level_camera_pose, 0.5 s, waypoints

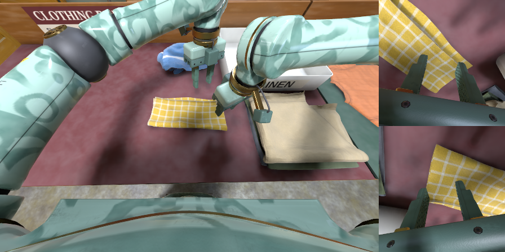R 112 322 232, -5 98 17, -87 4 -49, 40. L 44 311 337, 2 99 -15, 87 6 48, 43. Base. Head 0 62. Camera 405, 0 88 47, 100 0 0
R528581308495598517413504451040 L511578334502599485587506548043 B500500500 E500500

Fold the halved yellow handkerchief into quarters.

R528585305499597524400498504040 L528586326497598478600502496043
